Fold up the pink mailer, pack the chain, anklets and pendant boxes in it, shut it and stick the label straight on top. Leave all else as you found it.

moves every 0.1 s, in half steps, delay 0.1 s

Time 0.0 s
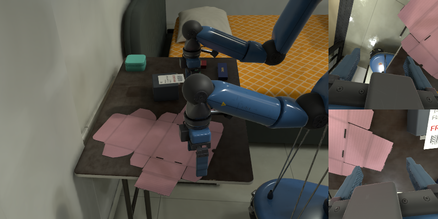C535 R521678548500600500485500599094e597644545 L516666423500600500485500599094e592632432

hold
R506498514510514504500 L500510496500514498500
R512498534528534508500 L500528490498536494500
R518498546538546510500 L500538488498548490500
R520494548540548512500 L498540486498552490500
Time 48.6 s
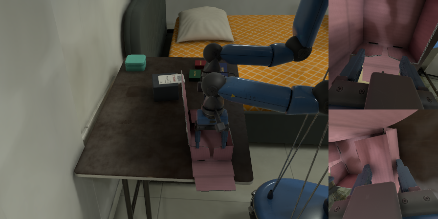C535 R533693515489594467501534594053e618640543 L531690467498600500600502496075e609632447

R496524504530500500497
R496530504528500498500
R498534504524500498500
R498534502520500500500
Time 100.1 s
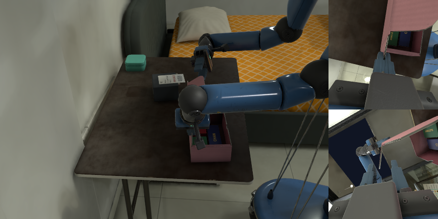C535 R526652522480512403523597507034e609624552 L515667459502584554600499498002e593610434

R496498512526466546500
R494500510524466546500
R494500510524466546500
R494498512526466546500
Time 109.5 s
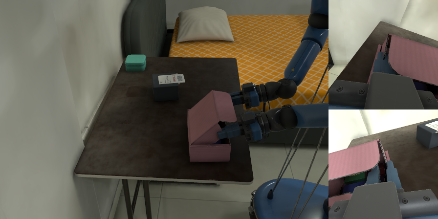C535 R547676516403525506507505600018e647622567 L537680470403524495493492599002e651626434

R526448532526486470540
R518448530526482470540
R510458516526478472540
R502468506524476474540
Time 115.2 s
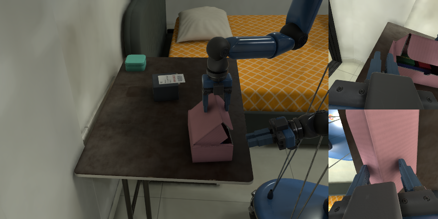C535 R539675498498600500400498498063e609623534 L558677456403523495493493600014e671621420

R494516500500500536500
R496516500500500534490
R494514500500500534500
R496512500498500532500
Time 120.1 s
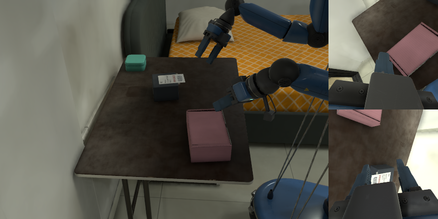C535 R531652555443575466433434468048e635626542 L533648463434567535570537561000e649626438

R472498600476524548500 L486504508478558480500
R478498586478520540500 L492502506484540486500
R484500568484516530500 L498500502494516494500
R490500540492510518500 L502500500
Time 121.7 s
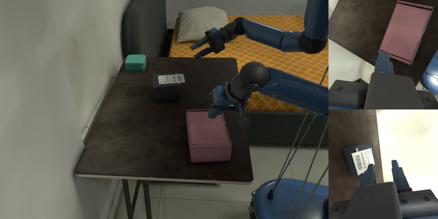C535 R524660581412535468464407497036e631633543 L530657465461580545592532522000e629632438

R500538500e500540500 L502536500e500540500
R502536500e500540500 L502536500e500540500
R502538500e500540500 L500540500e500540500
R500538500e500540500 L500540500e498540500
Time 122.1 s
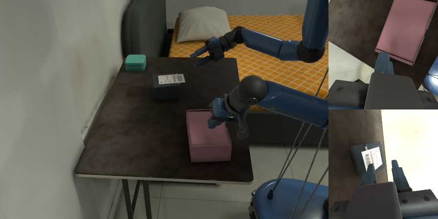C535 R524670582412535468464407497036e631643543 L530667465461580545592533522000e630641438

R500536500e500540500 L500536500e498540500
R500528500e500540500 L500526500e496540500
R500514500e500526500 L500512500e496524500
hold
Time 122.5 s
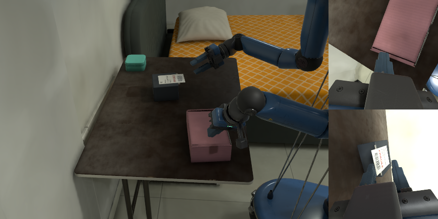C535 R524677582412535468464407497036e631651543 L530675465461580545592533522000e629650438

hold
hold
hold
R484522500504506500500
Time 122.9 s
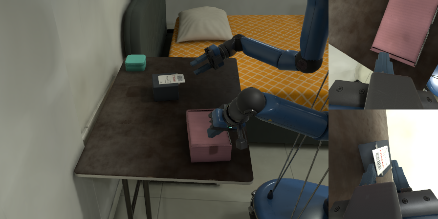C535 R524678582412535468464407497036e631652543 L530675465461580545592533522000e629651438

R466544502506514500500
R460542500504514500500
R460530498504510500464
R460516498
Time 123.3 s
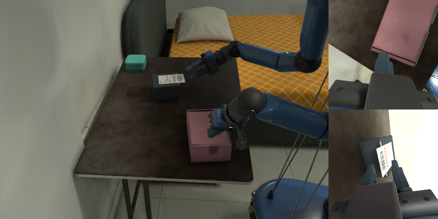C535 R518685582410535476464407497036e630652543 L530675465461580545592533522000e629651438

R464504498502502500500
R478498498500502500500
hold
hold
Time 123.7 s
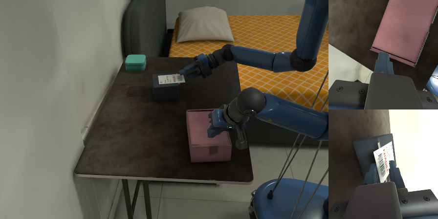C535 R510686581409536478464407497019e627652546 L530675465461580545592532522000e629651438

R502500500
hold
hold
R502494500
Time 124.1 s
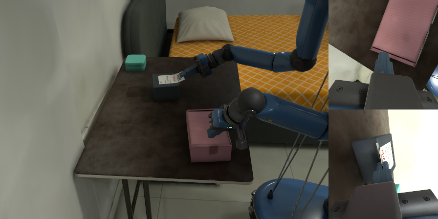C535 R510686581409535479465406497000e627652546 L530675465461580545592533522000e629651438

R502486500
R504478500
R506474500
R506468500
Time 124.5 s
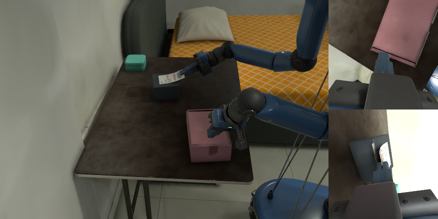C535 R511683581409536479464407497000e627652546 L530675465461580545592532522000e629651438

R508460502
R516452502
R526448498
R538440484500500494500
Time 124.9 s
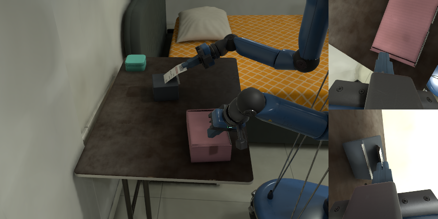C535 R514673581409536479464407497000e629652544 L530675465461580545592532522000e629651438

R548440466500500484500
R546464428502500468500
R536492394502500454500
R532506382502500450500
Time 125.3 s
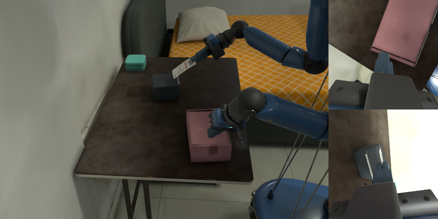C535 R523664570417552479448415496000e636652539 L530675465461580545592533522000e629651438

R530512380502500450500
R530514380500500454500 L500500500
R528512380500502462500
R524512378500502484500
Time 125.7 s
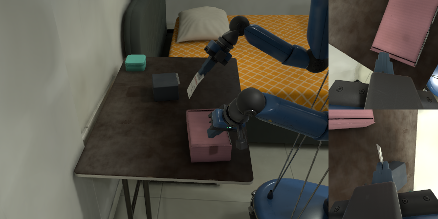C535 R530666543440578481421438496000e638652543 L530675465461580545592533522000e629651438

R520514378500500506500
R516518382500500528500
R512518388498502546500
R512514398498500550500
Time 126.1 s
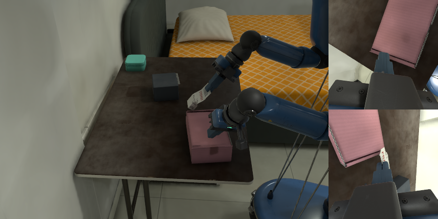C535 R533669518432572484428431498000e645651548 L530675465461580545592532522000e629651438

R510510410498498548500
R508510418498498544500
R508510428498500536500
R508506444498500526500
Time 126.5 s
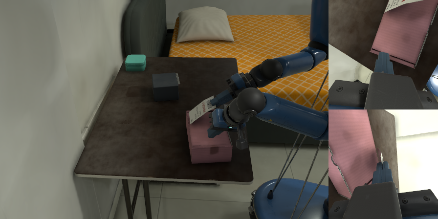C535 R536671499412544484456410498000e648649560 L530675465461580545592533522000e629651438

R506502472500498514500
R502500492
hold
hold
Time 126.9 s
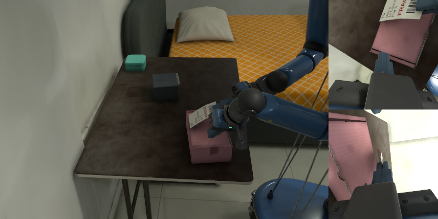C535 R536672493408536484464407498000e645649562 L530675465461580545592533522000e629651438

hold
R504512490498498500500
R508524482498496500500
R510526482
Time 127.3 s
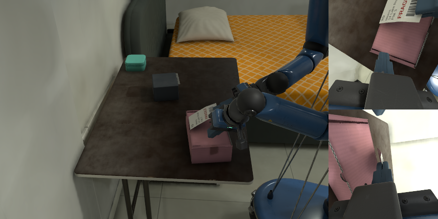C535 R537674492408536482464407499000e645649562 L530675465461580545592533522000e629651438

R510526486500496500500 L498500506498500498500
R512526494 L488504534492504490500
R512526498 L476508562486508482500
R510526500 L472510576484510478500
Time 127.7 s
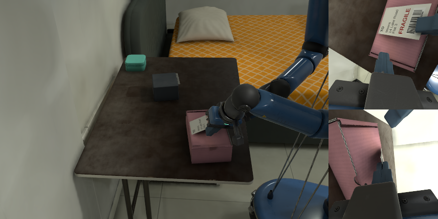C535 R540680489409535480464407498000e644650562 L528676470466584543594529518000e626650439

R508524502 L472512578484510478500
R510522502 L478516576486508480500
R510518500 L484518570490506486500
R506512500 L492518558494504492500
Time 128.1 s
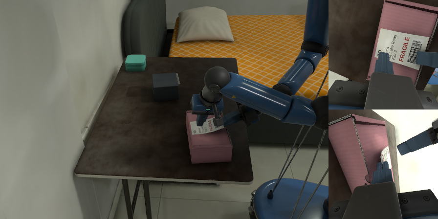C535 R541685490409535480464407498000e644649563 L522679487483592534598515509000e609645446

L498518542
L500510520
hold
L500500500
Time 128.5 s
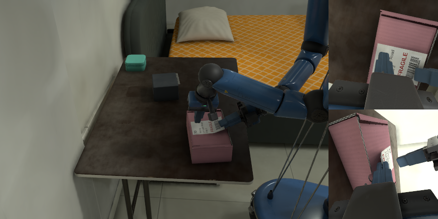C535 R542686490409536480464407498000e644649563 L522682494486593533599513508000e605642451

hold
L500502500
L500516500
L500530498
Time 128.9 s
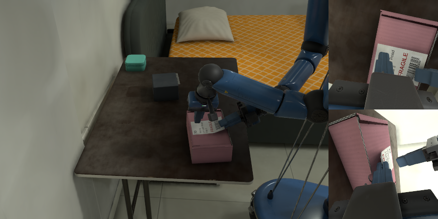C535 R542686490409536480464407498000e644649563 L521683494485593533599513508000e605642451

L500530498
L502520500
L500510500
R502500500
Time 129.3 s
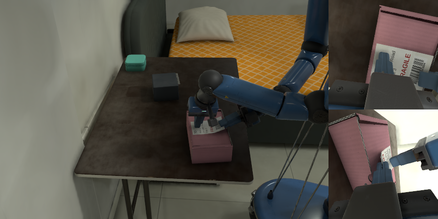C535 R542686490409535480464407498000e644649563 L522688494485593533599513508000e606642451

hold
hold
R502498500500500500510
R504496500
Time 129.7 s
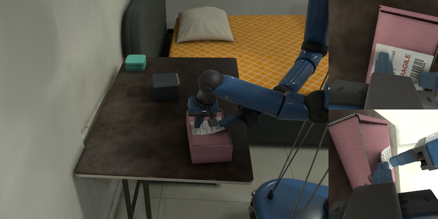C535 R542686490409535480464407498000e643649563 L522688494485593533599513508000e606642451

hold
R506498500
R516496506
R528494510
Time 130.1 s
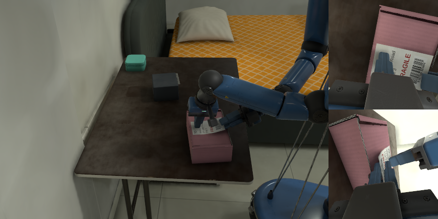C535 R543685490408535480465407498010e644649564 L522688494485593533599513508000e606642451

R536492512
R534488514
R532482530
R528470548500500500540 L504506500
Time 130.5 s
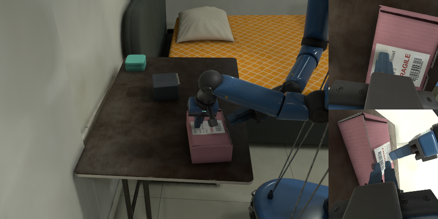C535 R551683493409535480464407498010e645647570 L522688494485593533599513508000e606642451

R522456568500500500540 L516494502
R516446582500500500540 L532484502
R516442590500500500540 L542486502
R516444588500500500540 L546500500
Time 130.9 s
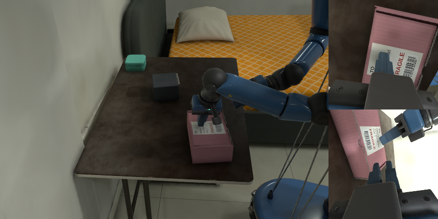C535 R555673509409536480464407498021e657640581 L526686494485593533599513508000e608644450

R514452572500500502540 L530514500
R508464554500500502540 L510524500
R502480528500500500537 L500518500
L500508500
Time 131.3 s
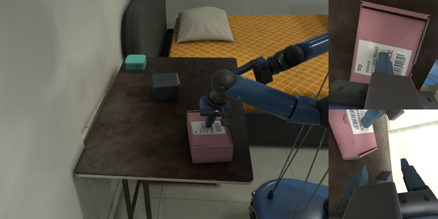C535 R559663524409536480464407498079e680631574 L531688495485593533599513508000e614646449

R496502502 L504494500
L514480500
L530480502
L546492502
